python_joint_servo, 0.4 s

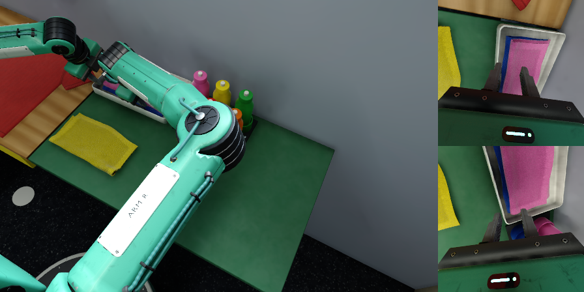R joints 99 10 -109 83 -96 68 -14, 671 36 109, 30 1 -95, 95 0 30, 35. L joints 77 42 -79 98 66 -84 -35, 672 210 111, 31 0 -95, 95 -1 31, 35. Torso joints 592. Base. Camera 223 -423 841, 47 21 -86, 47 -88 4
right.servo_j([1.727, 0.167, -1.899, 1.447, -1.682, 1.190, -0.242])
right.gripper.move(0.035)
left.servo_j([1.350, 0.728, -1.371, 1.717, 1.148, -1.460, -0.606])
left.gripper.move(0.035)
torso.move(0.592)
base.move(0.000, 0.000, 0.000)

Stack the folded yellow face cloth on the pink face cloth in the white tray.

right.servo_j([1.739, 0.191, -1.894, 1.583, -1.684, 1.214, -0.138])
left.servo_j([1.329, 0.790, -1.363, 1.855, 1.168, -1.508, -0.530])
